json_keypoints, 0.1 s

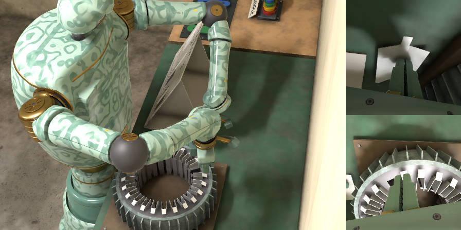R 459 -63 138, 0 1 -100, 39 -92 -1, 2. L 333 116 -1, -37 -33 -87, 26 -93 25, 2. Base. Camera 824 -1024 1448, -30 63 -72, 93 37 -6
{"right": {"points": [459.5, -64.3, 258.4, 454.7, -53.0, 138.5, 463.3, -73.4, 138.3]}, "left": {"points": [378.2, 155.8, 103.3, 336.2, 105.5, 2.2, 330.5, 125.9, -3.2]}, "base": [0.0, 0.0, 0.000]}

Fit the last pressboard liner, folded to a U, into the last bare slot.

{"right": {"points": [459.5, -64.3, 258.3, 454.0, -51.1, 138.4, 464.2, -75.1, 138.1]}, "left": {"points": [389.5, 159.6, 102.2, 348.5, 107.5, 1.3, 341.9, 131.8, -5.1]}}
